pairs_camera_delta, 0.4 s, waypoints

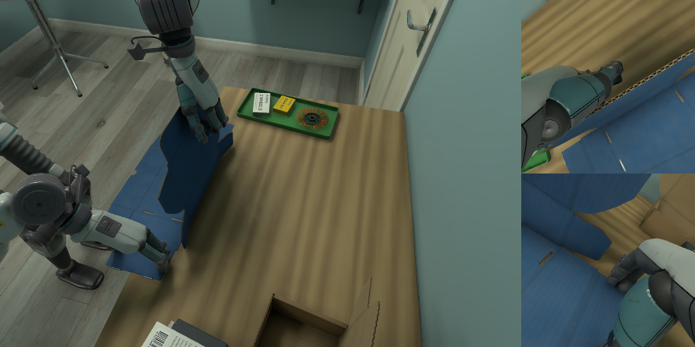R -283 189 753, 1 62 78, 97 20 -17, 102, tips 21 -4 153, 30 118 154, 6 118 153. L -182 -129 760, -47 44 76, -84 -48 -24, 0, tips 83 -118 98, 33 -101 130, 6 -105 138. Base. Camera 1529, 0 -63 -78

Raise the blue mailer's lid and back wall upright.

R: position x=-2 y=+10 z=+12 rotation rx=+0.2 ry=-0.3 rz=+0.0 grip=-3 thumb thumb_x=+0 thumb_y=+3 thumb_z=+0 index index_x=+0 index_y=-1 index_z=+0 middle middle_x=+0 middle_y=-1 middle_z=+1 | L: position x=-30 y=+33 z=+53 rotation rx=-2.9 ry=+7.7 rz=-6.2 thumb thumb_x=+0 thumb_y=+0 thumb_z=+1 index index_x=+0 index_y=+0 index_z=+0 middle middle_x=+0 middle_y=+0 middle_z=+0 | base forward=+0 left=+0 turn_left=+0.0
